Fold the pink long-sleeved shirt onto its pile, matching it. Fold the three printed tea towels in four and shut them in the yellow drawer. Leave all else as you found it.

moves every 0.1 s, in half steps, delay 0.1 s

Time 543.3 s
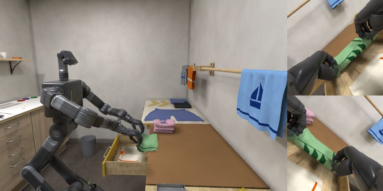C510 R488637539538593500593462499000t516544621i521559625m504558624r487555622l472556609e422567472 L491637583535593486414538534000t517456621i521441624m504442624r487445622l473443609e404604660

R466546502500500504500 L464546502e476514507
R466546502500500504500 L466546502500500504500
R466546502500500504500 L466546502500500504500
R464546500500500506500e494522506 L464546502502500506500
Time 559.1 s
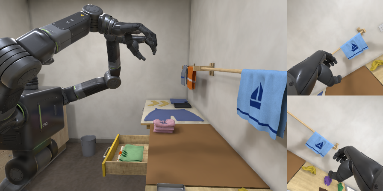C510 R503487412550587497586450495042t515518624i521575626m504576625r487576622l472578610e419497360 L507487474550587496413550506042t515482624i521425626m504425626r487424622l473422609e450521524

B501494499
B504498500
L496498506500500498500 B510499500
B518498501
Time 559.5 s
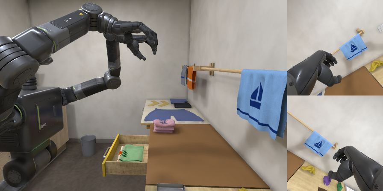C510 R503487410550586496586450495042t515518624i521575626m504576625r487576622l472578610e420497356 L507487472550587496414550506042t515482624i521425626m504425626r487424622l473422609e451521520

B527498500
B535497500
B542495500
B547494501
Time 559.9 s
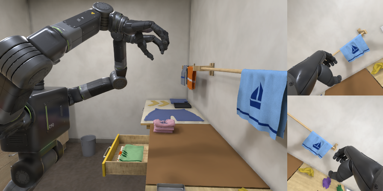C510 R515487408550586496586450495042t515518624i521575626m504576625r487576622l472578610e430497354 L519487470550586497414550506042t515482624i521425626m504425626r487424622l473422609e461521518

B552495501
B557495501
B561494501
B562493501
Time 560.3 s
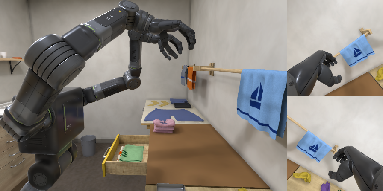C510 R537487404550587497586450495042t515518624i521575626m504576625r487576622l472578610e451497350 L541487467550586497414550506042t515482624i521425626m504425626r487424622l473422609e482521515

B563493501
B563493501
B561494501
L494496502 B557494501
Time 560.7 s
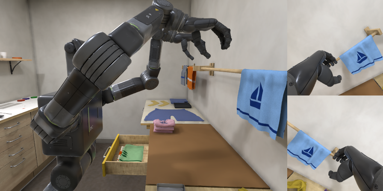C510 R564487400550587497587450495042t515518624i521575626m504576625r487576622l472578610e477497346 L568488462550587497414550505042t515482624i521425626m504425626r487424622l473422609e508521511

B554494501
B550495500
B545495500
B537496500
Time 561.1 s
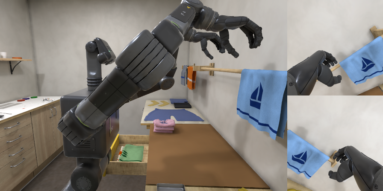C510 R586487397550587497586450495042t515518624i521575626m504576625r487576622l472578610e500497342 L589487459550586497414550505042t515482624i521425626m504425626r487424622l473422609e530521507

B531497501
B523498501
B515498500
B507499500
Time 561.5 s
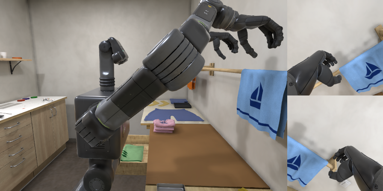C510 R598487395550587497587450495042t515518624i521575626m504576625r487576622l472578610e513497340 L602487458550587497414550505042t515482624i521425626m504425626r487424622l473422609e543521505

hold
hold
hold
hold
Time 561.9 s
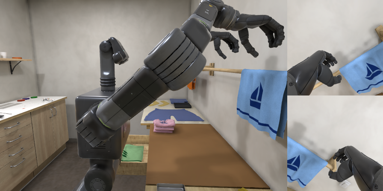C510 R598487395550586497586450495042t515518624i521575626m504576625r487576622l472578610e515497340 L601487458550586497414550505042t515482624i521425626m504425626r487424622l473422609e545521505

hold
hold
hold
hold
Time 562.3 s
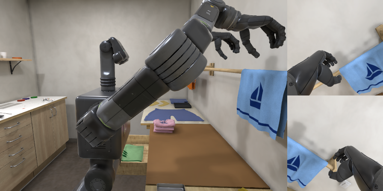C510 R599487395550587497587450495042t515518624i521575626m504576625r487576622l472578610e515497340 L603487457550587497414550505042t515482624i521425626m504425626r487424622l473422609e545521505

E500499
R498498500 E500484
E500455
E500421
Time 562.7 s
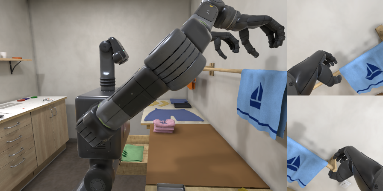C510 R599487395550587497586450495042t515518624i521575626m504576625r487576622l472578610e515497340 L602487457550586497414550505042t515482624i521425626m504425626r487424622l473422609e545521505

E500396
R496498502 E500389
E500404
E500436
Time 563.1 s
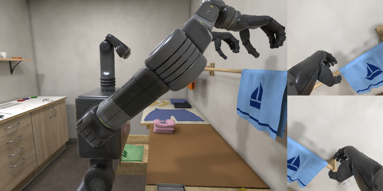C510 R599487395550587497587450495042t515518624i521575626m504576625r487576622l472578610e515497340 L602487457550586497414550505042t515482624i521425626m504425626r487424622l473422609e545521505

hold
hold
hold
hold
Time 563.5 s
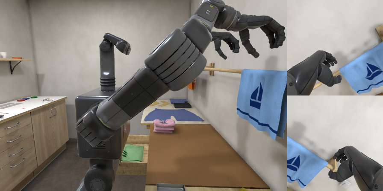C510 R599487395550587497586450495042t515518624i521575626m504576625r487576622l472578610e515497340 L602487457550586497414550505042t515482624i521425626m504425626r487424622l473422609e545521505

L498498500
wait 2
R504498502500500502500 L504500502500500502500
R514500503500500504500 L514500505500500504500
R526502504500500506500 L524502507500500506500
R534504506500500508500 L533502508500500508500
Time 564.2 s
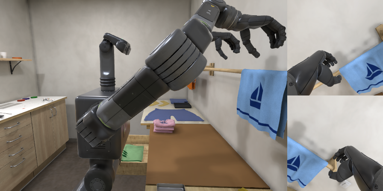C510 R600487395549587497587451495042t515518624i521575626m504576625r487576622l472578610e516497341 L603487458549587497413549505042t515482624i521425626m504425626r487424622l473422609e545521504

R537506508501500510500 L539506508501500510500
R539510508501500510500 L541510508501500510500
R536512506501500510500 L537512508501500510500
R534514504501502512500 L535514508501500512500
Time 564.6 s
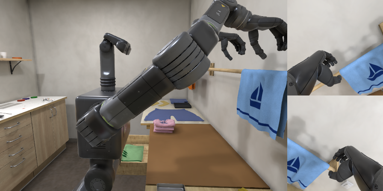C510 R607489396543590497590457495042t515518624i521575626m504576625r487576622l472578610e520497347 L611489459543590497410543506042t515482624i521425626m504425626r487424622l473422609e545519502

R532516506501502512500 L532516506501500512500
R528518504501500512500 L530520504501500512500
R526520502501500510500 L526520504501500510500
R522522501501500510500 L522520503501500510500
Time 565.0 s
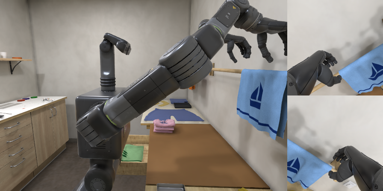C510 R614493397535593498593464495042t515518624i521575626m504576625r487576622l472578610e524498354 L617493460535593498407536506042t515482624i521425626m504425626r487424622l473422609e545518499

R518524501500500508500 L518522501500500508500
R514526499500500506500 L514526499500500506500
R510530499 L510532499500500504500
R508534500r500499500e507512492 L508536500r500501500l500501500
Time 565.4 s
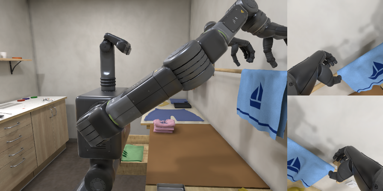C510 R618498397530595498595470495042t515518624i521575626m504576625r487576622l472578610e527500357 L622498460530595498405530506042t515482624i521425626m504425626r487424622l473422609e545518497

R508534500e503510488 L508534502
R506530500i500499500l501499500e507512492 L508530500t500499500
R504524500t500501500m500499500e506512492 L504524500
R502518500 L502518500
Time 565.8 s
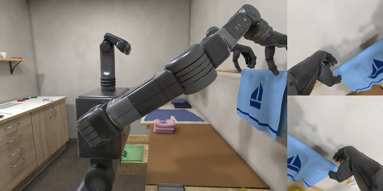C510 R620504397529596498595470494042t515518624i521575626m504576625r487576622l472578610e527502355 L624504460529596498405529506042t515482624i521425626m504425626r487424622l473422609e547523498

L500510500
R498502500
hold
hold
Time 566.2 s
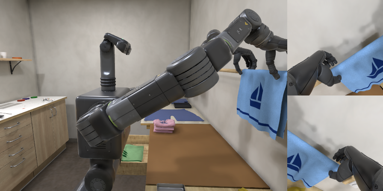C510 R620507397530596498595470494041t515519624i521574626m504575625r487576622l473577610e528504354 L624507460529596498405529506041t515481624i521425626m504425626r487424622l473422609e547525499

Rt500504500i500494500m500495500r500494500l500497500 Lt500496500i500506500m500506500r500505500l499506500
hold
Rt500504500m500495500l500497500 Lt500496500r500505500l500505500
Rt499500500m500499500l500496500 Lt501500500m500501500
Rt500504499i500497499m500498499 Lt500496499i500504499m500502499
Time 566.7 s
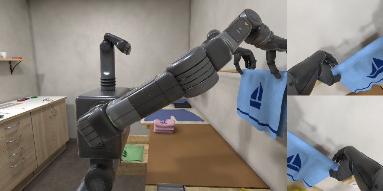C510 R620507397530596498595470494031t515523624i521568626m504569625r487570622l473574610e528504354 L624507460529596498404529506032t515477624i521431626m504431626r487430622l472428609e547525499

Rt500501500i499500500m500499500l500499500 Lt500499500i500501500m500501500
Rt500504500i500496500m500495500r500494500l500496500 Lt500496500i500505500m500505500r500505500l500505500
Ri500496500l500495500 Li500504500
Rt500504500i500495500m500495500r500495500 Lt500496501i500505500m500505500r500505500l500505500
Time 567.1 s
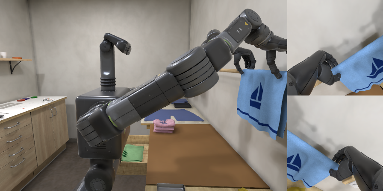C510 R620507397530596498595470494026t515525624i521566625m504566625r487567622l473570610e528504354 L624507460529596498404529506026t515475624i521434626m504434625r487433622l473431609e547525499

Rt500504500l500496500 Lt500496500r500503500
Rt500504500 Lt500495500
Rt500502500m500499500r500499500 Lt500495499i500504499m500503499r500505500l500505500
Rt500505499i500496499m500497499r500493500l500494500 Lt500491497i500507498m500505498r500507500l500507500
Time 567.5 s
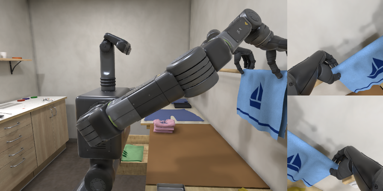C510 R620507397530596498595470494022t515527625i521564626m504564626r487564622l473565610e528504354 L624507460529596498405529506023t515474625i521435626m504435626r487437622l473435609e547525499

Rt501510497i500493498m500496498l500494500 Lt501486496i499509497m500506498
Rt501513497i500492498m500495499 Lr501503499
Rm500496499r501494498 Lr501504498
Li500508498
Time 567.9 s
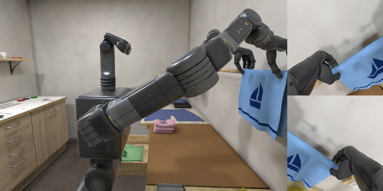C510 R621507397530595498595470495021t515527624i521563626m504563625r486562623l472559610e528504354 L624507460529596498405529506022t515473624i521436625m504436626r487439622l473441609e547525499

Ri499492498m501496499l500499500 Lr500503499
Rt501514497 Lt501491498i500506499m500503499
hold
Rm500495499l500499500
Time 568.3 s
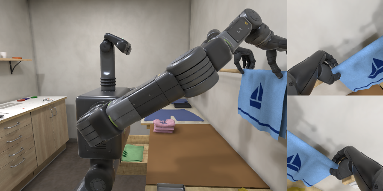C510 R621507397530595498595470495021t515527625i521563626m504562626r487561623l472558610e528503354 L624507460529596498405529506022t515473624i521436626m504436626r487439622l473441609e547525499

Ri500491497m500495498
hold
Rt501515496i500491498l500499500
hold
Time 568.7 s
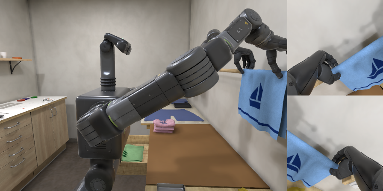C510 R621507397530595498595470495020t515527625i521563626m504562626r487561623l472557610e528503354 L624507460529596498405529506022t515473624i521436626m504436626r487439622l473441609e547525499

hold
hold
Rm500495498
hold
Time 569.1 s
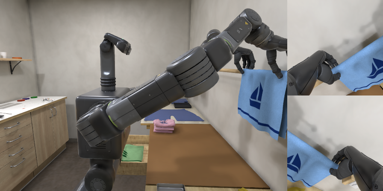C510 R621507397530595498595470495020t515527625i521563626m504562626r487561623l472557610e528503354 L624507460529596498405529506022t515473624i521436626m504436626r487439622l473441609e547525499

hold
R494498502 L496498500
R494494502 L496496500
R494492502 L494494500
R492490502 L494492500
R492490500 L492490500
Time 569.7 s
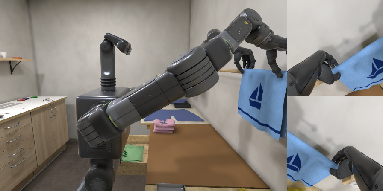C510 R621506397529596498595471495020t515527625i521562626m504562626r487561623l472557610e528503354 L624507460529596498404529506021t515473624i521437626m504436626r487440622l473441609e547524499

R492488500 L492490500
R492490500 L494492500m500503499
Rt501510498m500496499 L496496500t500493499i500506498m500503499
R498500500t500504499i500496499m500498500 L498498500t500495499m500503499l500501500
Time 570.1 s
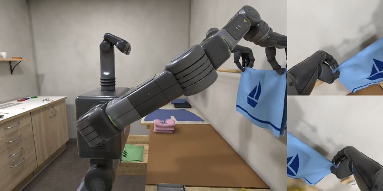C510 R619504397530595498595470495008t515536623i521558625m504559625r488557621l472557610e527503355 L623505460529596498405529506013t516466623i521439625m504439625r487442621l473441609e547523499

R500502500t500501500m500498500l500499500 L498498500t500495499i500506499r500501500
R500500500t500503499i500497499 Lt500494498m500503499
Rt500504499i500496499m500497499 L498496500i499505499l500501500
R498500500t500506498l500499500 Lt500495499i499506498m500503500r500501500
